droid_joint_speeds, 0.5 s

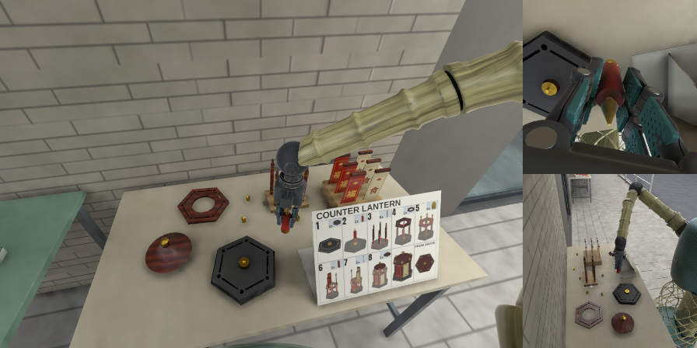R joints 126 32 43 124 -76 -54 -86, 596 -109 186, 1 0 -100, -33 -94 0, 26. Torso joints 681. Base. Head -3 40. Camera 135 -5 759, 76 -4 -65, -5 -100 0

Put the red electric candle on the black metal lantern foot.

[-0.07, -0.24, 0.25, 0.08, 0.00, -0.04, -0.71, 1.00, 0.000, 0.000, 0.000, 0.000, 0.00, 0.00]
